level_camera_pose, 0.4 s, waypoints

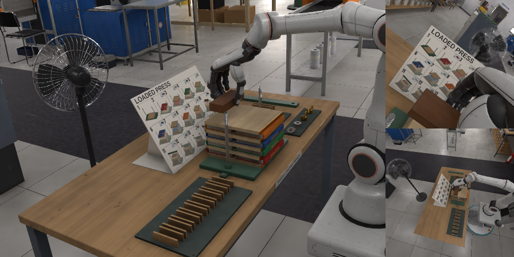R 79 529 1390, -3 100 2, -84 -4 54, 49, tips 22 30 177, 30 101 178, 6 101 178, -18 100 173, -39 98 155. Base. Camera 762, -3 41 91, 100 8 0
R520632597497600502416496554049t500500500i500500500m500500500r500500500l500500500 B500500500

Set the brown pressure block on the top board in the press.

R534640598498600502416498554034t499531492i500483496m501491497r500493498
